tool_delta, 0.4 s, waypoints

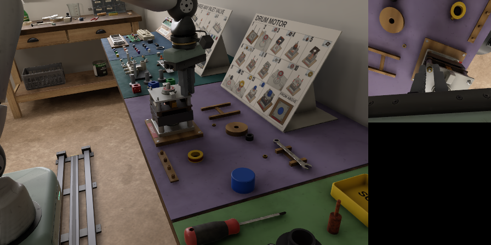R -11 306 783, 0 100 0, -73 0 -69, 14. Camera 442, -3 46 89, 100 7 0

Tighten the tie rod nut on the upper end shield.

R500500500500500504486
